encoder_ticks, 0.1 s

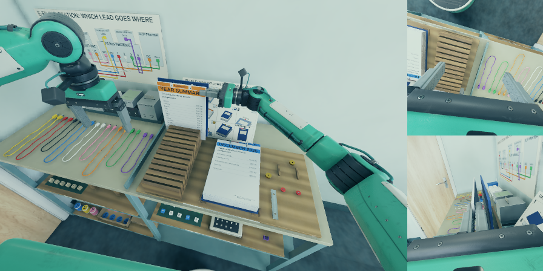R joints 66 15 -64 66 -37 42 -79, 731 111 327, 9 100 0, 100 -9 0, 4. L joints 115 69 -94 125 109 -101 57, 435 324 379, 0 0 -100, 0 100 0, 110. Torso joints 705. Base. Camera 137 15 679, 70 11 -70, 16 -99 0
2797,2223,1325,2804,1622,2523,1148,4,3356,2833,984,3465,3284,899,2697,110,705,0,0,2048

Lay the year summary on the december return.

2811,2237,1324,2822,1622,2518,1169,0,3356,2833,984,3466,3285,899,2698,110,705,0,0,2048
